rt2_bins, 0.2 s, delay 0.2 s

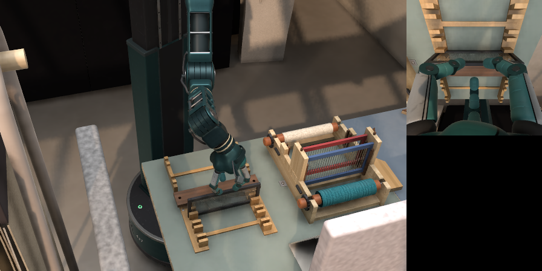R 485 -245 128, 0 0 -100, -81 -58 0, 38, tips 0 -27 152, 23 14 153, -24 14 152. Base. Camera 1128 -937 1238, -53 49 -70, 67 75 2

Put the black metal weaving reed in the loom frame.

0 127 128 118 128 128 128 212 128 130 128 125 127 128 129 127 128 128 128 128
